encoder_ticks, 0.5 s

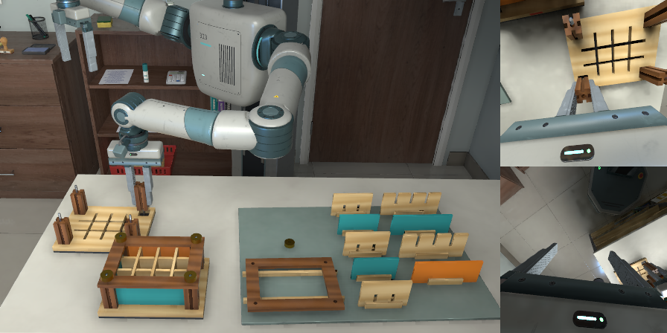R joints 119 54 -88 122 -62 102 -109, 453 -271 310, 0 0 -100, 0 100 0, 128. L joints 84 34 -86 105 -95 92 109, 585 140 63, 0 0 -100, 62 -79 0, 27. Torso joints 598. Base. Camera 1204 1005 801, -66 -53 -52, -63 77 1
3398,2666,1043,3432,1338,3208,802,128,3004,2430,1066,3243,971,3090,3294,27,598,0,0,2048

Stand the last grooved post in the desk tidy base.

3398,2666,1043,3432,1339,3208,802,128,2985,2431,1057,3243,949,3074,3292,0,598,0,0,2048
